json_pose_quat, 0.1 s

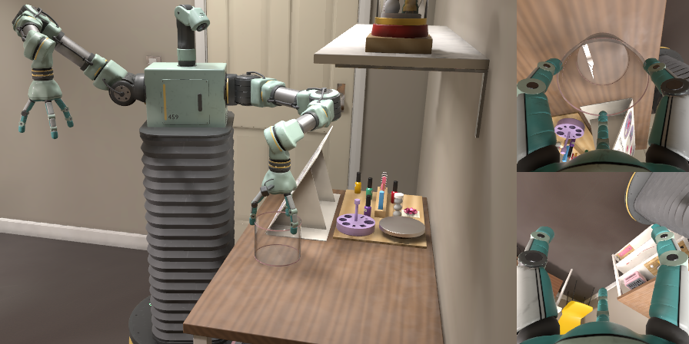R 355 -382 328, 0 0 -100, 0 100 0, 142, tips 0 -82 147, 71 41 147, -71 41 147. L 558 308 119, -1 0 -100, 4 -100 0, 125, tips 0 71 148, 61 -36 148, -59 -34 149. Base. Camera 1986 242 730, -95 1 -31, 0 100 1
{"right": {"position": [0.355, -0.382, 0.328], "rotation": [0.001, 0.000, -1.000, -0.001], "gripper": 0.142, "thumb": [0.000, -0.082, 0.147], "index": [0.071, 0.041, 0.147], "middle": [-0.071, 0.041, 0.147]}, "left": {"position": [0.558, 0.308, 0.119], "rotation": [0.001, 1.000, 0.022, -0.004], "gripper": 0.125, "thumb": [0.000, 0.071, 0.148], "index": [0.061, -0.036, 0.148], "middle": [-0.059, -0.034, 0.149]}, "base": [0.000, 0.000, 0.000]}

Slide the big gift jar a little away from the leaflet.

{"right": {"rotation": [0.000, 0.000, -1.000, -0.001]}, "left": {"position": [0.570, 0.301, 0.115], "rotation": [0.000, 1.000, 0.022, 0.002], "gripper": 0.110, "thumb": [0.000, 0.047, 0.150], "index": [0.028, -0.016, 0.149], "middle": [-0.028, -0.016, 0.149]}}
